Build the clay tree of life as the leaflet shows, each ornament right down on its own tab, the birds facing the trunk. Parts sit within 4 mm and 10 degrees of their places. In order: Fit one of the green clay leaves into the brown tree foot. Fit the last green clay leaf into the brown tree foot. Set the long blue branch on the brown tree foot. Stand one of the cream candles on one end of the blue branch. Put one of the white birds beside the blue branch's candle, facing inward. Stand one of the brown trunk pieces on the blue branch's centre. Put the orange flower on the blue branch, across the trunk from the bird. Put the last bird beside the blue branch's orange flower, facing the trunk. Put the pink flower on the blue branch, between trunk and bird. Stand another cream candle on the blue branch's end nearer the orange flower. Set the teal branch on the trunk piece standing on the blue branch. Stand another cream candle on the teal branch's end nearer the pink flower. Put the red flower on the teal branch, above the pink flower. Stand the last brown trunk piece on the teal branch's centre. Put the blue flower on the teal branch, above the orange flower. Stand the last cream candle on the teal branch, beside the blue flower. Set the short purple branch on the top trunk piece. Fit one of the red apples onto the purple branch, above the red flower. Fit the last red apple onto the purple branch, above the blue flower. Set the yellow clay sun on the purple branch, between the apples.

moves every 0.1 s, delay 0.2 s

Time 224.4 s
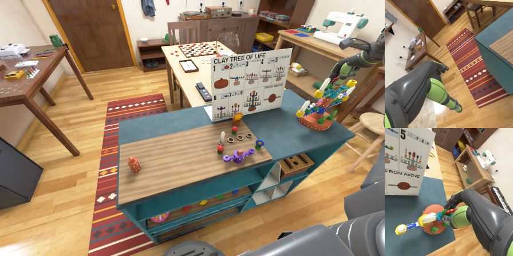C544 R643580396499600500531500595015t515532624i524561625m506562626r490543556l478542551e611550305 L378569286500600500531500405096t515512623i521394624m504394625r487393622l472396602e371553195

hold
hold
hold
Rt501517495i498494498m500490496
hold
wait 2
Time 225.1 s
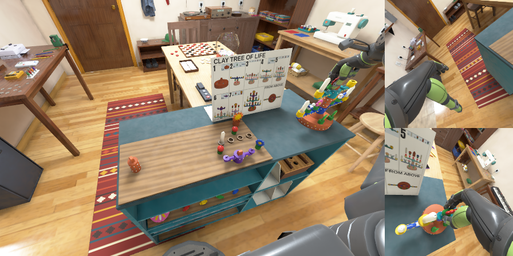C544 R643581396499600500531500595015t514532625i524560625m506562626r490543556l478542551e612550304 L378569286500600500531500405096t515512623i521394624m504394625r487393622l472396602e371553195

hold
R498498499
hold
hold
R499499499
hold
